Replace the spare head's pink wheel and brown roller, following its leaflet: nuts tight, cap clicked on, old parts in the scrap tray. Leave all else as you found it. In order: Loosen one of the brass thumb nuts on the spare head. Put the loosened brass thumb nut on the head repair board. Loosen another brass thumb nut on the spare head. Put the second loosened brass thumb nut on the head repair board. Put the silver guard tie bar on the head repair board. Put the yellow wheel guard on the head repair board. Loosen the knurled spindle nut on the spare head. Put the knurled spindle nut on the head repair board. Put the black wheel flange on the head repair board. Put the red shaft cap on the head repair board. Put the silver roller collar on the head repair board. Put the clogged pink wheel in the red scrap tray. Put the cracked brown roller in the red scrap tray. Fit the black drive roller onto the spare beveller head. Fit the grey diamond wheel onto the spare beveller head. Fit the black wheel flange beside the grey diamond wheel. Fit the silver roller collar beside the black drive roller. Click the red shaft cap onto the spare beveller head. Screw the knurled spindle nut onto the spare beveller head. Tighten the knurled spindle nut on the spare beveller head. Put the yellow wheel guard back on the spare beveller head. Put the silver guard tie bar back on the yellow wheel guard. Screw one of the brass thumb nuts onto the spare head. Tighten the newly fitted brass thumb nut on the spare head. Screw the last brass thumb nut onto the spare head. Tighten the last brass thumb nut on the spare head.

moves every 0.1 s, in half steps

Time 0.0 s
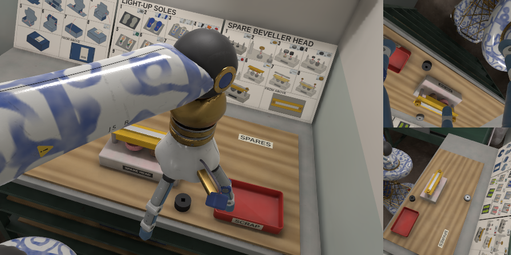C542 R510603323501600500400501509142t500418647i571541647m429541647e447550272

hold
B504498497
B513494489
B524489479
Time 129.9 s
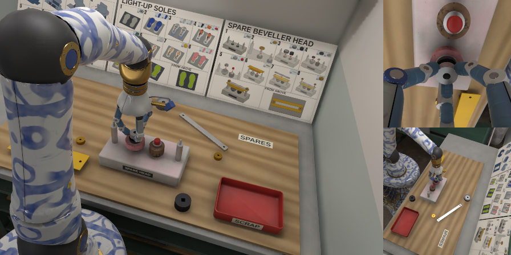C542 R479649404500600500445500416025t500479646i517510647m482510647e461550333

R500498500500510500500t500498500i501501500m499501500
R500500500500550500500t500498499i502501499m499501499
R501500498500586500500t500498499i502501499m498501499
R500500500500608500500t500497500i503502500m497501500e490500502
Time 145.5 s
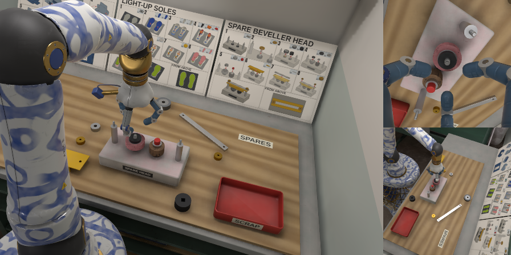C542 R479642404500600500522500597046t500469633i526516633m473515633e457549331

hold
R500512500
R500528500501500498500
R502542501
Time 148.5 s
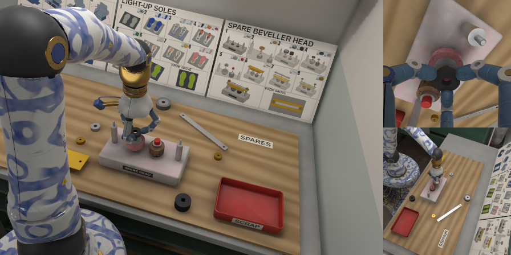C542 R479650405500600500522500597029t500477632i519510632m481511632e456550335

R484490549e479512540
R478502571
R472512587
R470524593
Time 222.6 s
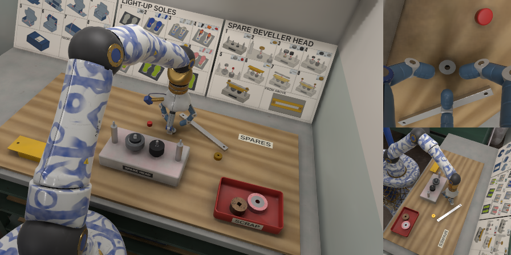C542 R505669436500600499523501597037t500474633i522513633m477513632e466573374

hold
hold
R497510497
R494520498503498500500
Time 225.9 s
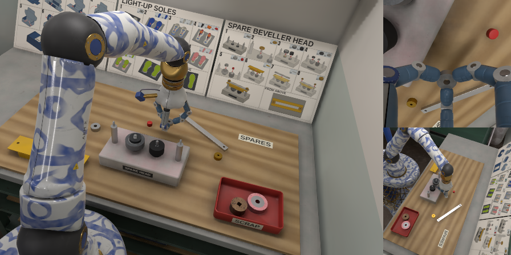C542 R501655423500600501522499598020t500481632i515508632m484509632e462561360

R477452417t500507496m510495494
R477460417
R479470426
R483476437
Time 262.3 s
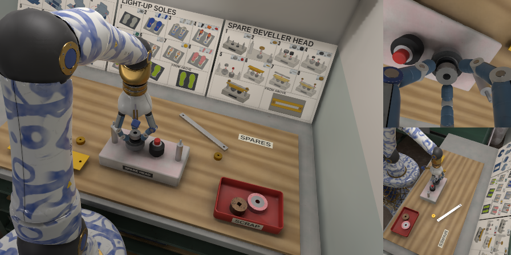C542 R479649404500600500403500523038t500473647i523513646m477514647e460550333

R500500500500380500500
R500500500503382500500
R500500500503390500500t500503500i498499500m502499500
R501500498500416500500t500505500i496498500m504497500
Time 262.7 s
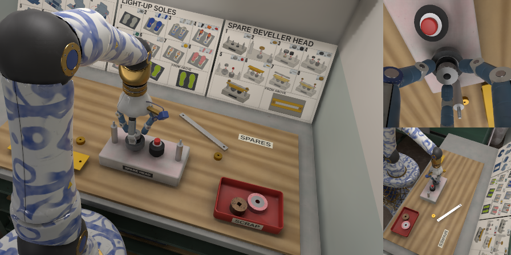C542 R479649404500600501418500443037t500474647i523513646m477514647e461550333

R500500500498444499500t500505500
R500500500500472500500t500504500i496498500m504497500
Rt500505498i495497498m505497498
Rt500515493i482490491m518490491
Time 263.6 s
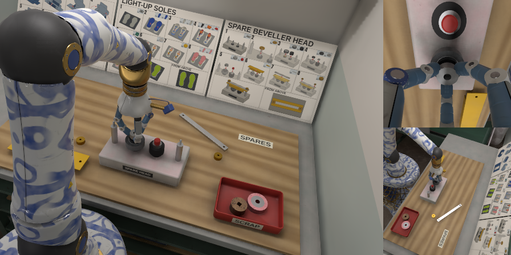C542 R479650404500600500432500426023t500481646i517510645m483509645e461550333

R501498498500570500500t500513494i485491492m515492492
R501498498500598500500
R500498500500614500500t500514494i483491491m516491491
R498498499500618500500t500516492i481489489m519489489
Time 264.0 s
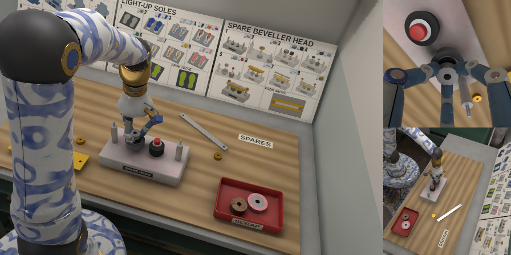C542 R479650404500600500402500481023t500481646i517509645m483509645e461550333

R498498499500622500500t500518491i478488487m521488487
R498498499500622500500i478488486m522488486
R498498499499622502500i478488487m521488487
R498498499499620502500i479488487m521489487e490500505
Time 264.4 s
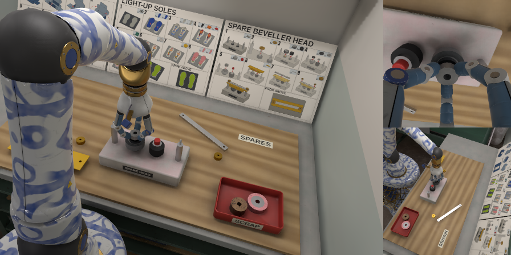C542 R479650404501600500417500556022t500481646i517509645m483509645e460550333

R498498499500620500500
R498498499500620500500
R498498499500622500500
R497498500500620500500t500517492i480488488m520489488
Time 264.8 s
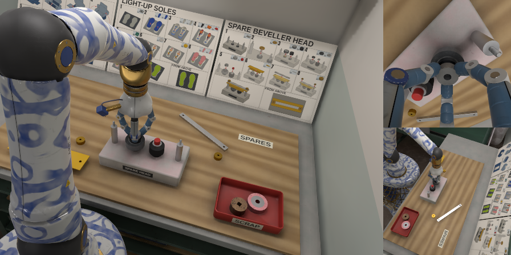C542 R479650404500600499501501600022t500481646i517510645m483509645e459550334

R497498500500620500500
R499498502500620500500
R499498502500620500500
R499498502502620501500t500515492i481489489m519490489
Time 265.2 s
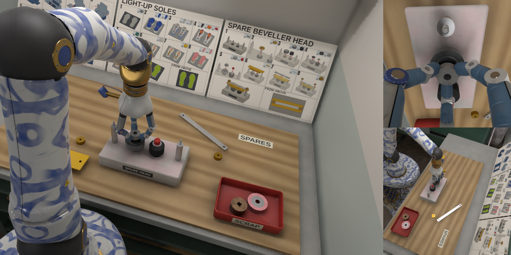C542 R479650404500600499577500563022t500481646i517510645m483509645e458550334

R499498502502622501500i482489489
R499498502500622500500t500515493m518490490
R499498502498620499500
R499498502500620500500t500516492i481488488m519489489
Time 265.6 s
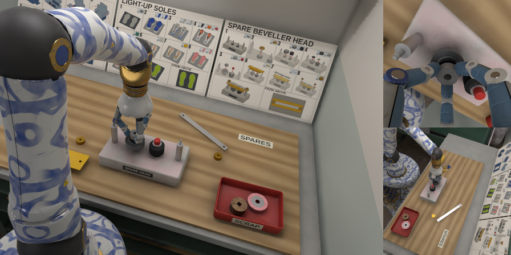C542 R479650404500600500598500481023t500481646i517510645m483510645e458550334

R500498500500622500500
R500498500500620500500
R500498500500618500500
R500498500500610500500t500512494i485491492m514492492
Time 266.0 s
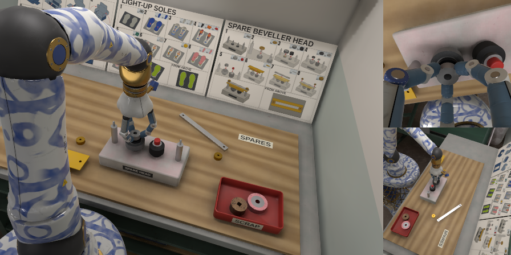C542 R479650404500600500548501412022t500481646i517509645m484510645e457550334

R500498500500584500500t500504499i495497498m505497498
R500498500498554499500t500499500i501500500m499500500
R500498500500512500500t500499500i501501500m499500500
R500498500500472500500t500499500i501501500m498501500
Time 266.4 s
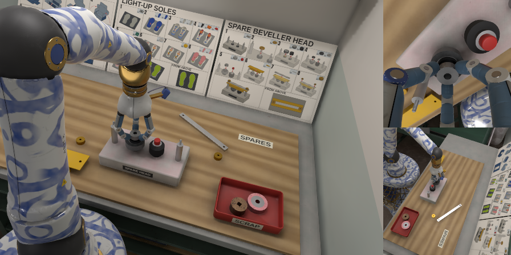C542 R479650404500600500509500400026t500479646i520510646m482511646e457550334

R501500498500430500500t500498500i501501500m498501500
R501500498500402500500t500496500i503501500m497502500
R500500500500386500500t500497499
R500498500500382500500i501501500
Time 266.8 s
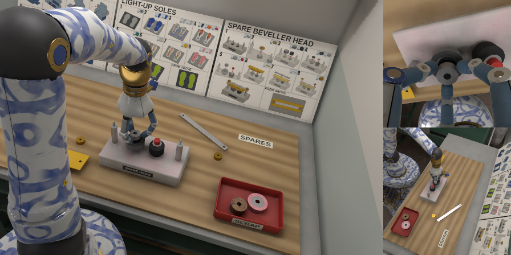C542 R479650404500600500567500426032t500476646i522512646m479512646e457550334

R500500500500380500500t500498500i501501500m499501500
R502500501500378500500m498501500
R502500501500378500500t500498501
R500500500502380501500i501501501
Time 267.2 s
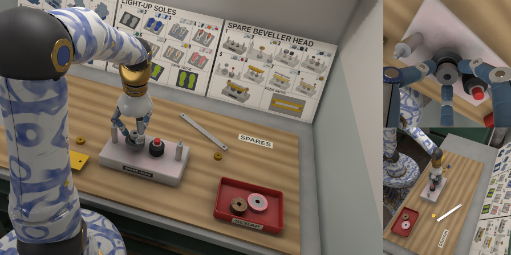C542 R479650404500600500600500504036t500474646i522513646m477513646e458550334

R500498500502380501500m499500501
R500498500500380500500
R500500500500380500500
R500500500500380500500
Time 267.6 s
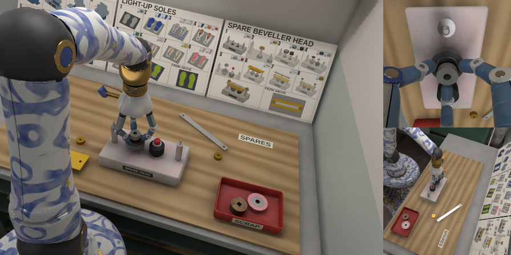C542 R479650404500600500561500579038t500473647i523513647m476513647e459550334

R500500500500378500500
R500500500500378500500
R500500500500380500500
R500498500500380500500
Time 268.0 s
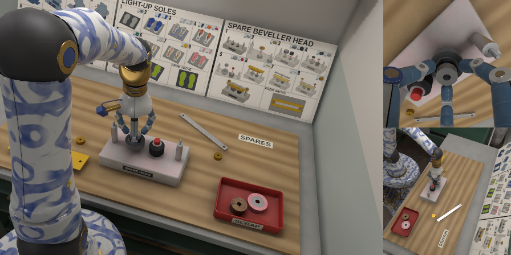C542 R479650404500600500477500597038t500473647i523514647m476513647e460550334

R500498500500380500500
R500500500500380500500
R500500500500380500500
R500500500500380500500
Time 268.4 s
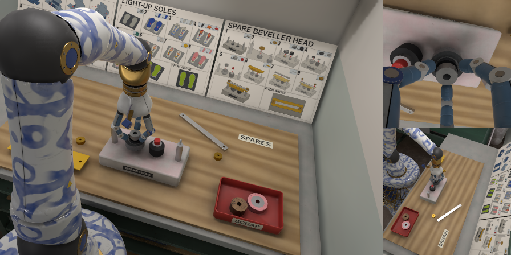C542 R479650404500600500416500554038t500473647i523514647m476513647e461550333

R500500500500378500500
R500500500500380500500
R500498500500382500500
R500498500502390501500t500503500i497498500m503499500
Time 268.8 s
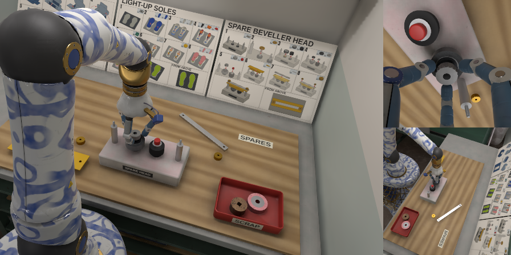C542 R479650404500600500405500470038t500473647i523514647m476513647e461550333

R500500500502414501500t500505500i495497500m505498500
R501500498501444498500t500505500i495497500m505497500
R500500500501472498500t500504499i495497498m505497498
Rt500515493i480489489m520489489
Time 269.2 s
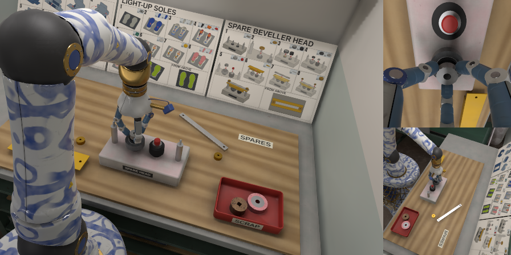C542 R479650404500600500435501424028t500478647i519511647m481511647e462550333

R500500500t500519491i476486486m524486486
Rt500520490i475486484m524486485
Rt500521489i473484482m525486483
Rt500520490i474485483m525487484
Rt500519491i475486485m524488486
R501496498t500518491i476486485m523488486
Ri477486486m522488487
Rt500516492i478487487m521489488
Rt500515493i479487488m520490489
Ri480488488m519490489
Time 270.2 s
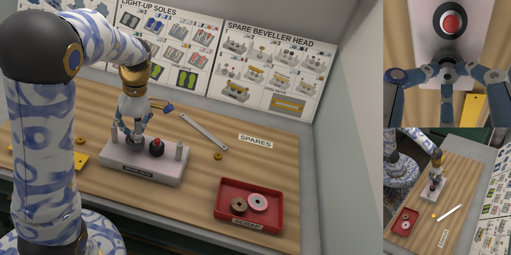C542 R479650404500600501436501423022t500481646i517510646m483509646e462550333

R501496498500510500500t500514493i481488489m518491490
R501498498500526500500t500513494i482489490
R501498498500554500500i483489490m517492491e490500502
R501498498500586500500
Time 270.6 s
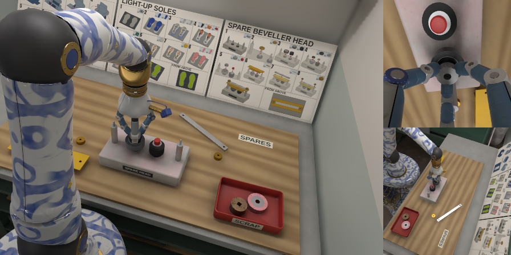C542 R479650404500600501417501444023t500481646i517510646m484509646e461550333

R500498497500608500500t500512495i483490491m516492492
R501498498499618502500
R500498497499620502500
R500498497500620500500t500511495i485491492m515493493
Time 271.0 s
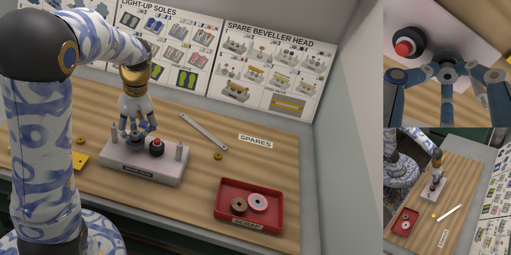C542 R479650404500600500403500526023t500481646i517510646m483509646e460550333

R498498499500620500500i486491492m514494493
R498498499499620502500t500510496i487491493m513494494
R498498499499622502500t500509496i487492493
R498498499500620500500m512494494
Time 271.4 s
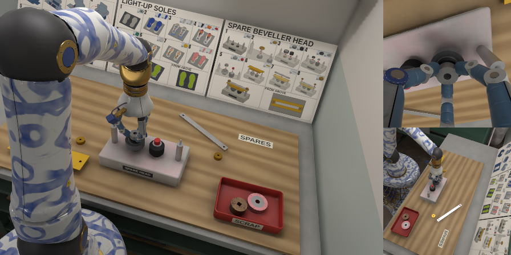C542 R479650404500600500448500586023t500480646i517510646m483510646e460550334

R498498499500620500500i488493494
R498498499500620500500t500508496m511495495
R498498499500622500500
R498498499500622500500
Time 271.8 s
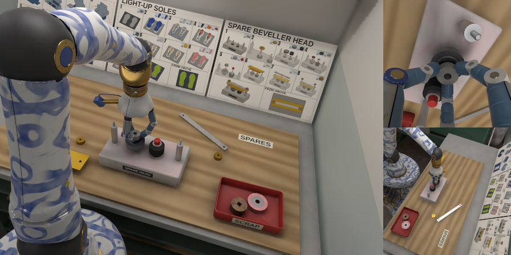C542 R479650404500600500543500590023t500481646i518510646m483510646e459550334

R500498500500620500500t500509496i486492493m512494494
R499498502500620500500t500510496i485491492m514492493
R499498502502620501500t500511495i484491491
R500498500502622501500
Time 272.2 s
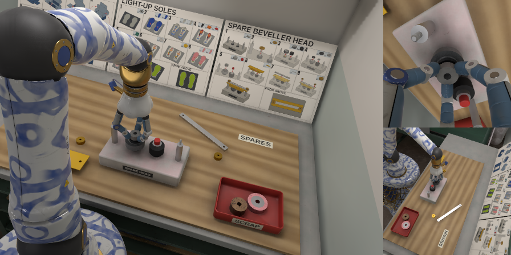C542 R479650403500600500597500524023t500480646i517510646m483510646e458550334

R500498500500622500500i485491492m514493493
R500498500500620500500
R500498500500620500500
R500498500500622500500
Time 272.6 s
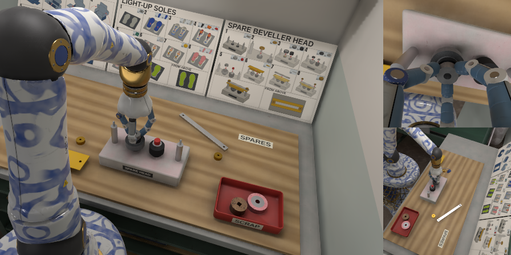C542 R479650403500600500580500441023t500480646i518509646m484510646e458550334

R502498501500620500500e489502504
R502498501500616500500
R500498500500600500500t500505498i492496497m507497497
R503498500500572500500t500499500i500499500m501500500
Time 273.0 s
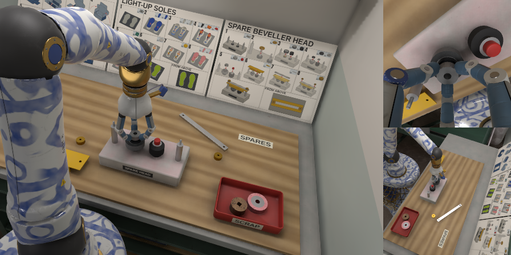C542 R479650404500600501516501401024t500480646i518510646m483510646e456550334

Ri501500500m499500500
R500498500500490500500t500499500i501501500m499501500
R500500500500450500500t500499500i502501500m499501500
R500500500500414500500t500498500i502502500m498501500
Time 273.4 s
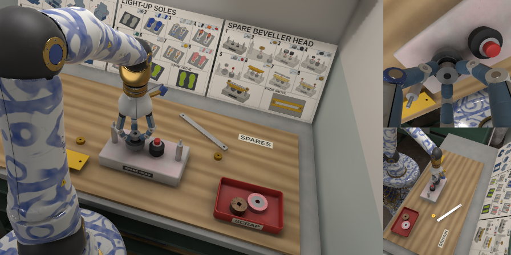C542 R479650404500600501531501405029t500478646i520511647m481511647e456550334

R501500498500392500500t500496499i504502499m497502499
R500500500500382500500t500497500
R500500500500380500500i502501500m497502500
R500500500500380500500t500499501
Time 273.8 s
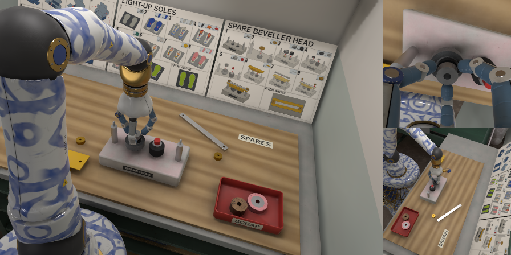C542 R479650404500600500592500461036t500474646i523513646m478513646e457550334

R500498500500380500500i501501501
R500498500500380500500t500499500
R500500500502380501500
R500500500502378501500t500499500
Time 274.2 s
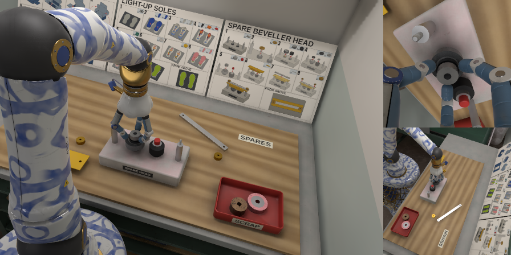C542 R479650404499600500589501546037t500473646i524513647m477513646e458550334

R500500500500378500500
R500500500500380500500
R500500500500380500500
R500498500500380500500
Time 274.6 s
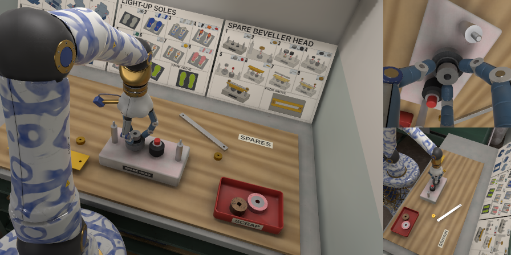C542 R479650404500600500521500598038t500473647i524513647m477513646e459550334

R500498500500378500500
R502500501500380500500
R500500500500380500500
R500500500500380500500
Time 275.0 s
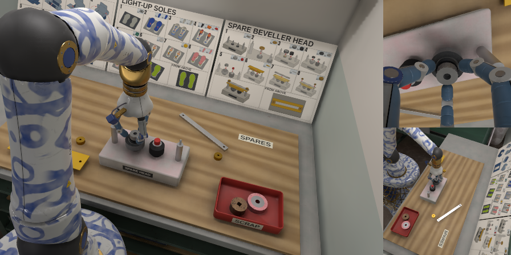C542 R479650404500600500438500578038t500473647i524513647m477513646e460550334

R500500500500380500500
R500500500500380500500
R500498500500380500500
R500498500500378500500
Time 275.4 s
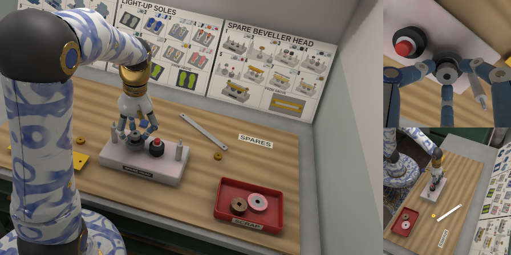C542 R479650404500600500400500502038t500473647i524513647m477513646e461550334

R500500500500380500500
R500500500502384501500
R500500500502402501500t500505500i495498500m504498500
R501500498500430500500
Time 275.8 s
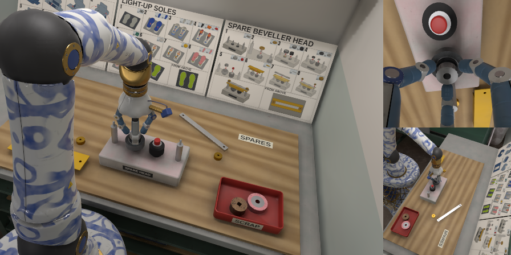C542 R479650404500600500427500432034t500475647i522513647m479513646e461550333

R501500498501458498500t500505500i495497500m504498500
R500498500501482498500t500504499i495497498m504497499
R500498500500496500500t500515494i481489490m518489491
R500500500t500518491i478487487m522487487
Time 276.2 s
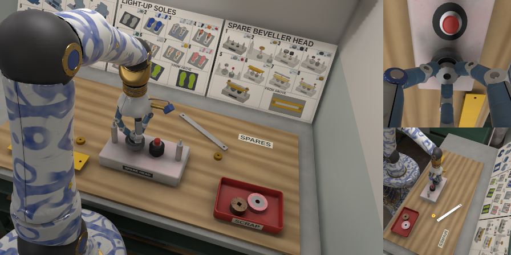C542 R479650404500600500436501423024t500479646i517510646m482510646e461550333

Rt500516492i481489489m519489489
R500500500500518500500t500513494i484490491m516491491
R500498500500548500500t500512495i484491492m515492492
R498498499500578500500
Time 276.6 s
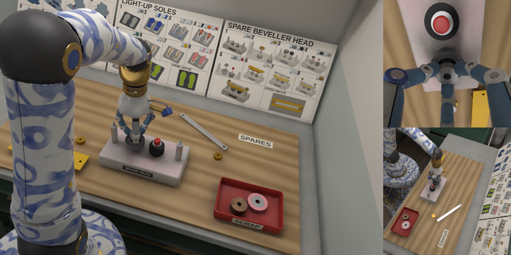C542 R479650404500600500420500440023t500480646i517509646m483510646e461550333

R498500499500602500500t500513494i484491491m516491492
R500500500500614500500t500514493i482490490m517491491
R500500500500618500500t500515493i481490489m518490490
R500500500500620500500
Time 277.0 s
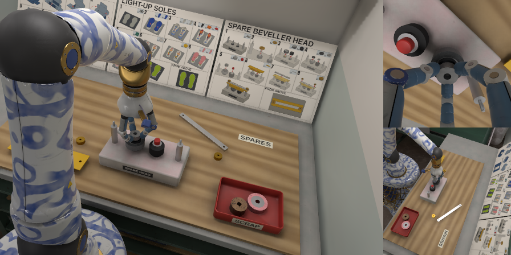C542 R479650404501600500400501506023t500480646i517509646m483510646e461550333

R498500499499620502500
R500500500499620502500
R500500500500620500500t500514493i482489490m518491490
R500498500500618500500e490500502
